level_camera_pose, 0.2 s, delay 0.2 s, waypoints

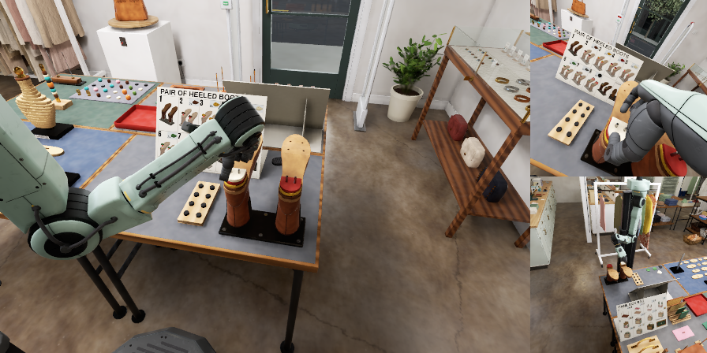R -88 473 589, -23 97 7, 20 -3 98, 30, tips 22 22 130, 22 90 132, 8 53 80, -13 50 71. Base. Camera 714, 0 65 76, 100 -1 0
R478618397477597507520497598030t500500500i500500500m500500500r500500500 B500500500

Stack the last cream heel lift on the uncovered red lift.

R458616405479598502500498600033t499499502i499502503m500500509r500499508 B499500500
